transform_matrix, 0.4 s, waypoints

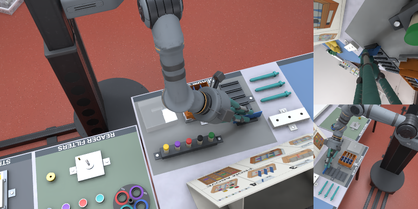R 437 -491 46, 76 1 -65, -65 -1 -76, 14. Camera 88 -939 924, 8 54 -84, 97 -24 -6
matrix: 0.010 -0.652 0.758 0.437 -1.000 -0.008 0.007 -0.491 0.001 -0.758 -0.652 0.046; gripper: 0.014

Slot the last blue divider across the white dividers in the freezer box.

matrix: 0.010 -0.653 0.758 0.437 -1.000 -0.008 0.006 -0.490 0.002 -0.758 -0.653 0.046; gripper: 0.000
